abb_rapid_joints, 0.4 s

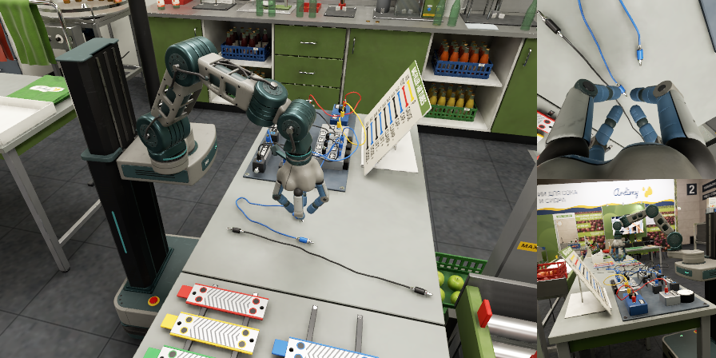R joints 71 -46 27 87 -13 64 -13, 525 -304 956, 8 8 -99, 100 -1 8, 28, tips 0 -26 155, 21 0 155, 0 22 155, -22 0 155. Torso joints 567. Base. Camera 563 -1046 1584, -13 80 -59, 99 16 -1
MoveAbsJ [71.4,-46.1,26.7,86.9,-13.2,63.6,-13.1], vmax, fine, tool0;
g_MoveTo 28.5;
Set_thumb [0.0,-25.6,155.2];
Set_index [21.4,0.0,154.9];
Set_middle [0.0,21.9,154.9];
Set_ring [-22.5,0.0,154.8];
Set_torso [566.9];
Set_base [0.0,0.0,0.0];

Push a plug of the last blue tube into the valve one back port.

MoveAbsJ [73.3,-45.3,21.5,94.6,-19.4,55.3,5.0], vmax, fine, tool0;
g_MoveTo 27.2;
Set_thumb [0.0,-23.7,156.0];
Set_index [18.8,0.0,154.4];
Set_middle [0.0,18.2,154.4];
Set_ring [-19.1,0.0,154.3];
